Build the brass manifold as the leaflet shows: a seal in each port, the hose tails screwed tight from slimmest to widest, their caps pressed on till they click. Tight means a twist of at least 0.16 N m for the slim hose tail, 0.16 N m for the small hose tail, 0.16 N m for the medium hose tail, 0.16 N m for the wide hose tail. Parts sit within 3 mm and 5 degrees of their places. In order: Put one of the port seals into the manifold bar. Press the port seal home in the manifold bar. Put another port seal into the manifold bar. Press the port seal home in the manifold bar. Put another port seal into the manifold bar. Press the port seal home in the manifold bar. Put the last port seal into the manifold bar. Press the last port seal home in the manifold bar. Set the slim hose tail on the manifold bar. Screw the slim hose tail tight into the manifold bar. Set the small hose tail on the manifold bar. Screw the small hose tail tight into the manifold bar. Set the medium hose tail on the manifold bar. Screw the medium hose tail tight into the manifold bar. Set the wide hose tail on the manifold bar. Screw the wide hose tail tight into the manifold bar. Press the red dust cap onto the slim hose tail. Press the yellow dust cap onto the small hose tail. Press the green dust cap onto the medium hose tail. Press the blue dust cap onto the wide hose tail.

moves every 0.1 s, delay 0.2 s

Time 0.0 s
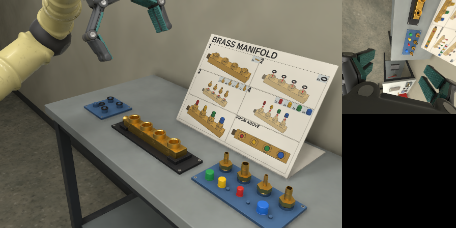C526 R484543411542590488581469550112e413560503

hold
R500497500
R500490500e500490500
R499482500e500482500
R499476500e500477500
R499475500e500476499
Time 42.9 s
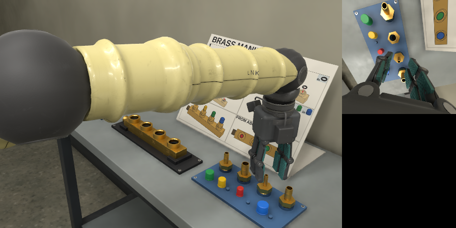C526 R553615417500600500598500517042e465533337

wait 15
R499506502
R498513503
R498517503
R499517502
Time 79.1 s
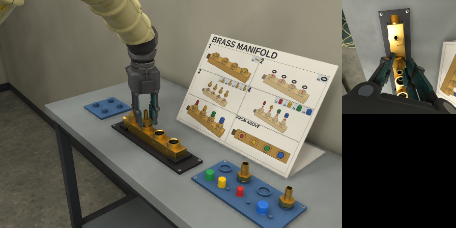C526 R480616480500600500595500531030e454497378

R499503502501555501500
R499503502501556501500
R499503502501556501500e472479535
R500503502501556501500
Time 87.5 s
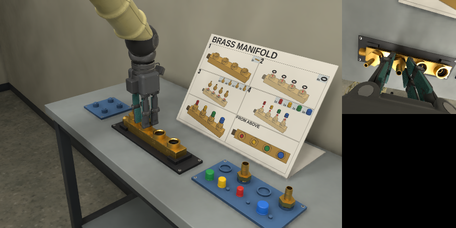C526 R480617480500600500551500414030e438482396

R499499501501555501500
R499499501501555501500e470489538
R499499501500555500500
R499499501500555500500e470494539
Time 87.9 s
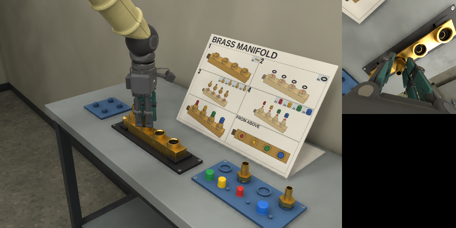C526 R480617480500600500480500402030e425475412

R499499501500554500500
R499499501501555501500
R499499501501555501500
R499499501500555500500e471505541
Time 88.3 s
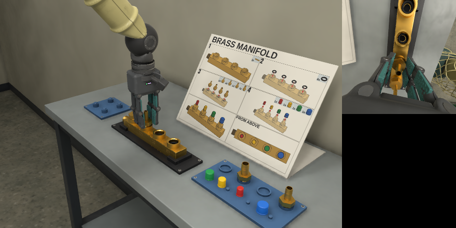C526 R480617480500600500409500458030e412472429

R499499501500555501500
R499499501500554501500
R499499501500538500500
R499499501500516500500
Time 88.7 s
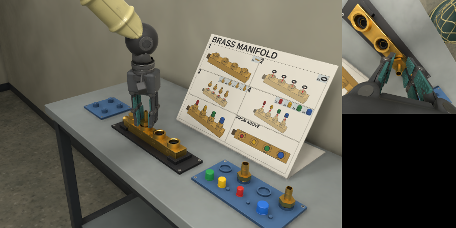C526 R480617480500600501408500540030e400474446

hold
hold
R499499501500499500515
R499499501500499500511
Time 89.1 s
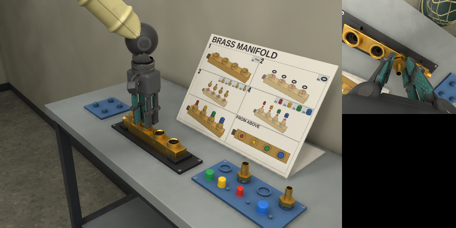C526 R480617480500600500421500561030e395477455

hold
hold
R500501500500493500500
R499500500499472500500
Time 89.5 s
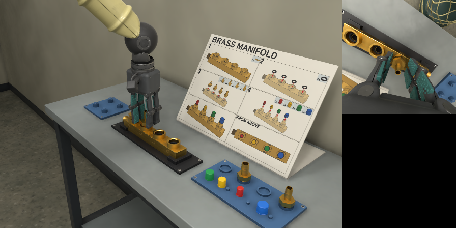C526 R480616481500600500421500561041e394476455

R499500499499453500500e524490464
R501500499500446500500
R501499500500445499500
R500499501499445499500e528496459
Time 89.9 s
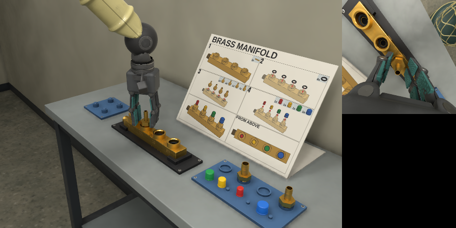C526 R479617481500600500401500516041e400474447

R499499501499445499500
R500500499500445500500
R500500499500445500500
R500500500499446499500e531507460
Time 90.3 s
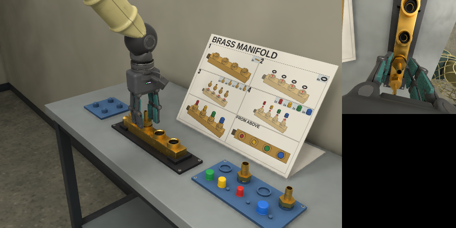C526 R480617481500600500422500437041e412472429

R500499501499446499500
R500500500499445500500
R500500500499445500500
R499500500499445499500e532518462
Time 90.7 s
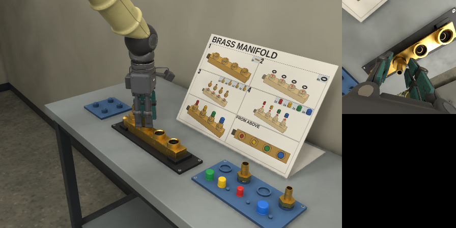C526 R480616481500600500494500400041e425475411

R499500501500445499500
R500501500500445500500
R500501500499446500500e528525469
R499500500499446499500
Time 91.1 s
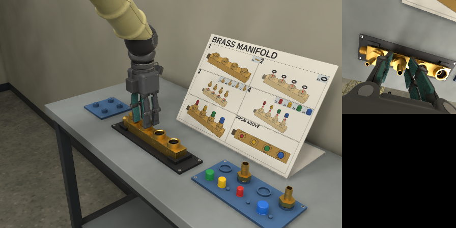C526 R479616481500600500563500423041e439483395

R499499500499445499500e526527472
R500499500500446499500
R500501500500445500500
R500501500499445499500e521528481
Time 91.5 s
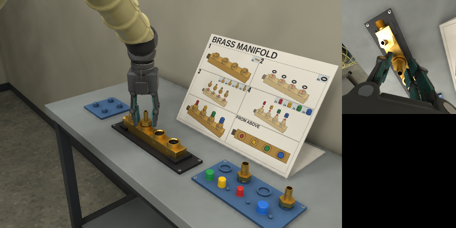C526 R479616481500600500600500505041e451494382

R499500501499445499500
R499500500499446499500
R499500500499445499500e516525486
R499500500499446500500
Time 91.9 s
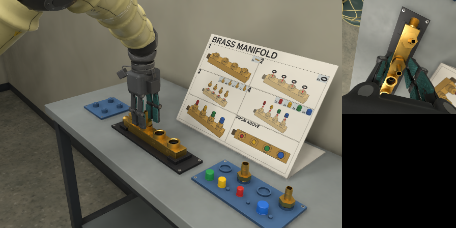C526 R479616481500600500563500577041e460505374

R500501500499448500500
R500500501500448499500e511520490
R499499501500447499500
R500500499499447499500e509519492
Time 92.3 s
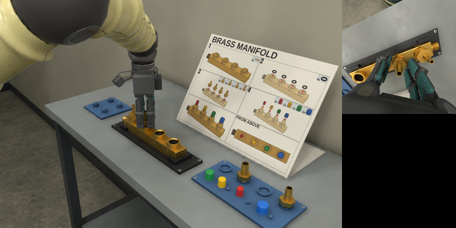C526 R480617480500600500498500600041e466515369

R500500500499450500500
R499500500500468500500
R499499501500488500500
hold
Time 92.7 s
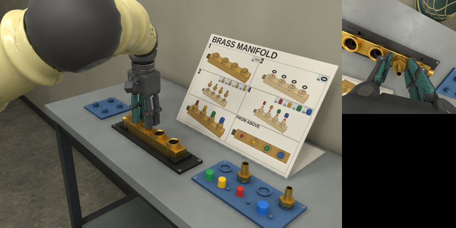C526 R480616481500600500423500564041e470523365

hold
R500500500500500500479
hold
hold
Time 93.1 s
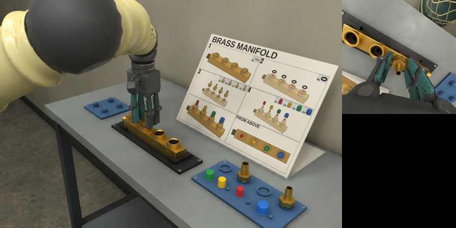C526 R479616481500600500420500561041e470523365

hold
R499500500500503500500
R499500500500520500500e498496501
R499500500501540501500
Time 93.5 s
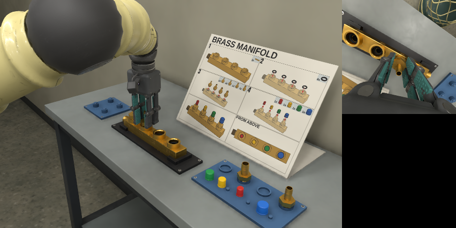C526 R480616481500600500421500561030e470523365

R499500500501550501500
R499500501501552501500e492483507
R499500501501553501500
R499500501501554501500e490481509
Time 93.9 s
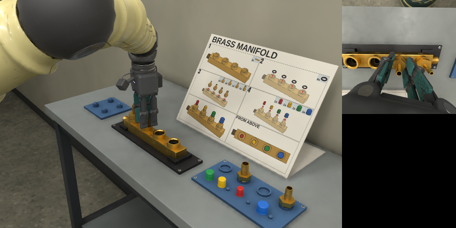C526 R480616480500600500468500595030e468519367

R499500501501555501500
R499500501501555501500e487479511
R499500501501555501500
R499500501501555501500e484477514
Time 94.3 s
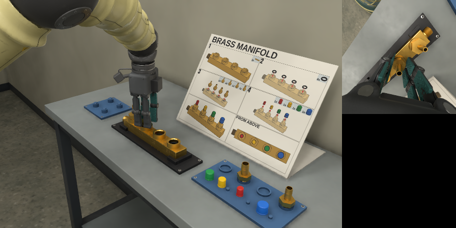C526 R480617480500600500539500592030e463510371

R499500501501555501500
R499500501501554501500
R499500501501554501500e479474521
R499500501500555501500
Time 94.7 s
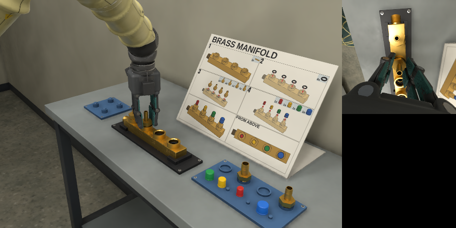C526 R480617480500600500597500524030e456500377

R499500501500555501500e476475527
R499500501500554501500
R499500501501555501500
R499500501501555501500e472478532
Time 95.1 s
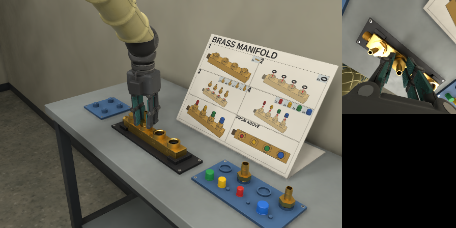C526 R480617480500600500583500444030e446488388

R499500501501554501500
R499500501501554501500
R499500501500555501500e470486537
R499500501500554501500
